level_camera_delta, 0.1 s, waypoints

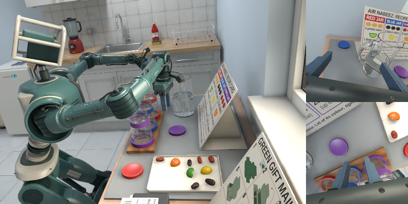R 2 452 995, 0 100 0, -38 0 -93, 34. L 12 420 1423, 86 36 -37, -39 0 -92, 110. Base. Camera 637, -5 39 92, 99 12 0

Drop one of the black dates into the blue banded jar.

R520506449500496500500 L500500500501500501500 B500500500
